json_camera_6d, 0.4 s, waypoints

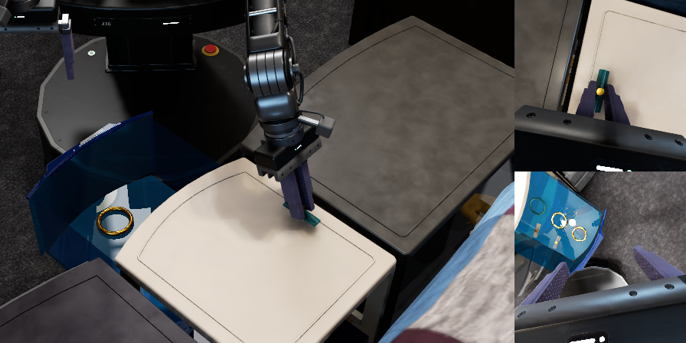R -375 -168 1436, -4 68 73, -100 4 -9, 110. L 76 61 1463, 22 81 54, -66 53 -54, 16. Camera 1756, 4 -68 -73
{"right": {"position": [-0.375, -0.168, 1.436], "rotation": [0.086, 0.732, -0.676, -0.995, 0.035, -0.089], "gripper": 0.110}, "left": {"position": [0.076, 0.061, 1.463], "rotation": [0.723, 0.239, -0.648, -0.656, 0.531, -0.536], "gripper": 0.016}}

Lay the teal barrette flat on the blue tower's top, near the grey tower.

{"right": {"position": [-0.375, -0.168, 1.436], "rotation": [0.086, 0.731, -0.676, -0.995, 0.035, -0.089], "gripper": 0.110}, "left": {"position": [0.077, 0.072, 1.475], "rotation": [0.730, 0.231, -0.644, -0.647, 0.538, -0.541], "gripper": 0.009}}
